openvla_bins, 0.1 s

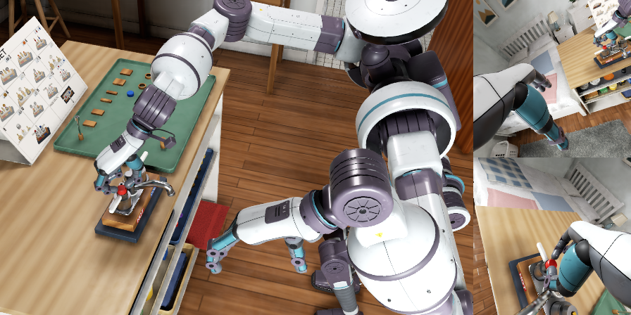R -305 82 1286, -7 72 69, -88 28 -38, 9, tips 24 36 135, 27 74 136, 9 56 78. L 38 176 837, -7 72 69, 100 9 1, 119, tips 21 14 152, 30 -130 154, 6 -130 154. Camera 1927, 6 -73 -68

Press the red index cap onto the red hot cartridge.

128 128 128 128 128 128 21 128 128 128 128 128 128 128 128 128 128 128 128 128 128 128 255 128 128 128 128 128 128 128 128 128
